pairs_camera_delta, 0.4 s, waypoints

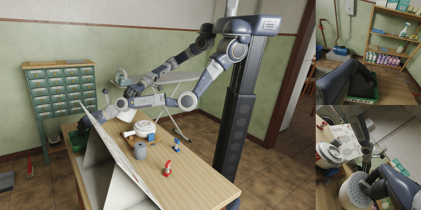R -166 -13 1079, -51 86 -1, -26 -16 -95, 9, tips 15 33 125, 20 57 126, 4 57 126, -12 50 122, -27 53 109. L -374 101 922, -64 43 63, 60 -23 77, 6, tips 15 -37 124, 21 -58 125, 5 -59 125, -12 -52 122, -28 -54 110. Base. Camera 536, 5 -92 -38

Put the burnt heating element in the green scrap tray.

R: position x=+0 y=+0 z=+0 rotation rx=-0.1 ry=+0.0 rz=+0.0 grip=-9 thumb thumb_x=+2 thumb_y=+16 thumb_z=-5 index index_x=+0 index_y=-13 index_z=-5 middle middle_x=+0 middle_y=-6 middle_z=-3 little little_x=+0 little_y=+1 little_z=+0 | L: position x=+1 y=+18 z=+9 rotation rx=+0.6 ry=-0.4 rz=+1.1 grip=-6 thumb thumb_x=+4 thumb_y=-14 thumb_z=-5 index index_x=-1 index_y=+12 index_z=-4 middle middle_x=+0 middle_y=+6 middle_z=-3 ring ring_x=+0 ring_y=-1 ring_z=+0 little little_x=+0 little_y=+0 little_z=+0 | base forward=+0 left=+0 turn_left=+0.0
